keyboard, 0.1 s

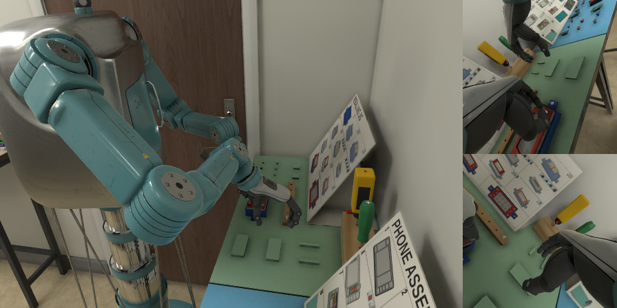R 80 539 684, 0 100 0, 100 0 -5, 64, tips 16 7 124, 21 86 125, 5 86 126. L 24 572 833, 0 100 0, -74 1 68, 0, tips 18 -35 107, 19 -53 108, 7 -45 62. Base. Camera 624, -3 45 89, 100 6 0

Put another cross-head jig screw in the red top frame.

L> f1
